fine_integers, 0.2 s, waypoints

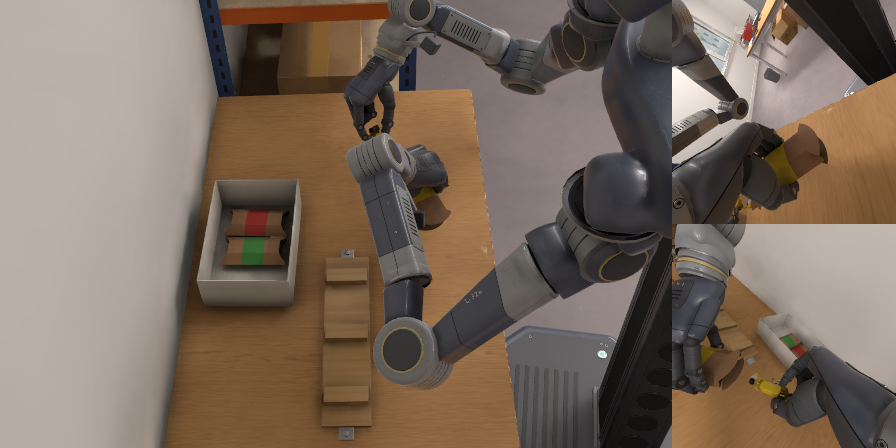R 444 -163 910, -16 26 -95, 78 63 4, 9, tips 16 30 124, 15 63 125, 7 45 62, -10 43 56, -22 42 51. L 357 -54 875, 23 -27 -93, 78 62 1, 39, tips 15 -21 123, 21 -78 125, 4 -72 125, -12 -78 122, -27 -84 109. Base. Camera 249 951 1993, 16 -63 -76, -98 -19 -5
44420,-16308,91024,-12245,-25924,-2440,917,1612,2975,12440,1521,6287,12530,687,4497,6234,-1043,4297,5582,-2185,4169,5095,35650,-5448,87534,12174,25204,-2128,3893,1536,-2085,12350,2087,-7762,12486,383,-7194,12452,-1250,-7808,12183,-2722,-8364,10930,0,0,0

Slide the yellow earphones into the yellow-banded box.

44187,-16002,91095,-11837,-26162,-3291,0,1673,3686,12297,1625,5557,12327,680,4521,6325,-1067,4332,5558,-2107,4079,5180,35579,-5321,87552,12528,25950,-1716,2473,1642,-3325,12152,2056,-6545,12341,386,-7035,12427,-1250,-7718,12168,-2792,-8399,10926,-39,-42,-1
